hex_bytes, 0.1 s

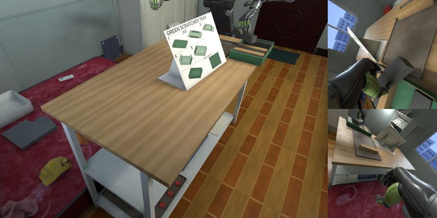R -64 457 1871, 6 99 -15, 27 -16 -95, 36, tips 15 21 124, 21 72 125, 4 72 125, -12 73 122, -27 74 109. L 526 488 1402, 13 95 -29, 91 1 42, 20, tips 15 -22 124, 15 -70 125, 7 -44 63, -10 -42 56, -22 -41 51. Base. Camera 1384, 0 63 78, 100 0 0

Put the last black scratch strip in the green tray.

8008008008008008009FD8008008008008008008008008008008008008008008007E28528097B87FF71FF26800800800800800800800800800800800800800800800800800800
